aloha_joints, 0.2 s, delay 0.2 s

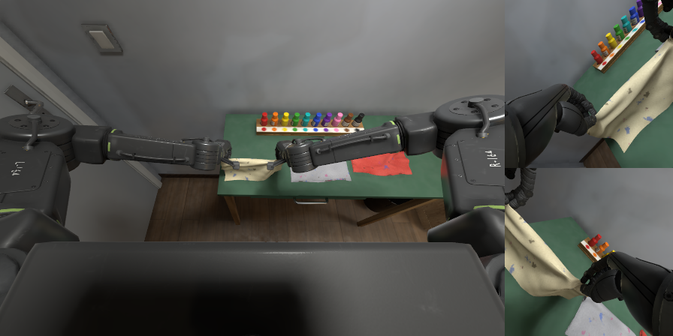R joints 80 37 -121 117 22 -63 101, 457 -101 921, 1 0 -100, 99 13 1, 0, tips 14 37 103, 20 48 105, 4 46 104, -8 36 47, -18 35 42. L joints 73 40 -111 116 22 -64 92, 459 94 922, 0 0 -100, -99 15 0, 0, tips 14 -39 101, 19 -49 105, 5 -46 103, -8 -36 47, -18 -35 43. Torso joints 843. Base. Head 0 62. Camera 119 0 1493, 47 0 -88, 0 -100 0
[1.268, 0.690, -1.932, 2.024, 0.378, -1.122, 1.608, 0.00, 0.014, -0.039, 0.101, 0.019, -0.049, 0.105, 0.005, -0.046, 0.103, -0.008, -0.036, 0.047, -0.018, -0.035, 0.043, 1.404, 0.653, -2.104, 2.039, 0.382, -1.097, 1.762, 0.00, 0.014, 0.037, 0.103, 0.020, 0.048, 0.105, 0.004, 0.046, 0.104, -0.008, 0.036, 0.047, -0.018, 0.035, 0.042, 0.843, 0.000, 0.000, 0.000, 0.002, 1.082]

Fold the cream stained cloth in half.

[1.284, 0.734, -1.938, 2.203, 0.362, -1.256, 1.660, 0.00, 0.014, -0.049, 0.096, 0.018, -0.041, 0.101, 0.005, -0.042, 0.101, -0.009, -0.035, 0.047, -0.018, -0.034, 0.044, 1.436, 0.698, -2.112, 2.210, 0.372, -1.208, 1.792, 0.00, 0.015, 0.052, 0.096, 0.018, 0.039, 0.102, 0.004, 0.039, 0.101, -0.009, 0.036, 0.047, -0.018, 0.034, 0.043, 0.841, 0.000, 0.000, 0.000, 0.001, 1.082]
